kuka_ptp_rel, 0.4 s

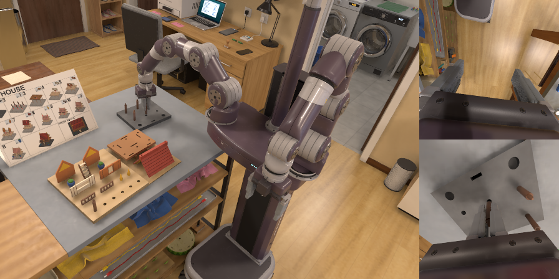R joints 89 53 30 57 0 41 17, 68 -678 71, 0 1 -100, 96 -27 0, 11. L joints 4 -4 12 133 1 39 -5, 302 203 298, 1 0 -100, 0 100 0, 94. Torso joints 835. Base. Camera 904 459 1013, -60 -49 -63, -70 71 11

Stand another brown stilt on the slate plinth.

R: PTP_REL {A1 -0.02, A2 0.97, A3 -0.15, A4 -0.65, A5 -0.01, A6 -0.15, A7 0.03}
R: GRIP(0.0)
L: PTP_REL {A1 -0.08, A2 0.04, A3 -0.01, A4 -0.04, A5 -0.02, A6 0.02, A7 0.10}
